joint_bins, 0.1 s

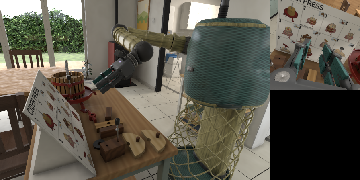R joints 99 16 82 113 38 79 93, 747 193 1036, 81 19 -55, 23 -97 0, 34. Torso joints 615. Camera 784 795 1239, -27 -90 -35, -96 27 4

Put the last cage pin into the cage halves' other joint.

129 123 128 128 128 124 129 77 123
